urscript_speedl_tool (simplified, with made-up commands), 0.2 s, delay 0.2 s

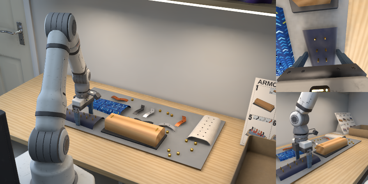R -246 874 1364, 0 100 0, -46 0 -89, 97. Camera 896, 1 47 88, 100 -1 0

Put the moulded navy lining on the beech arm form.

speedl(in_tool([0.011, -0.001, -0.102, 0.00, 0.00, 0.00]), a=5)
rq_move(56)
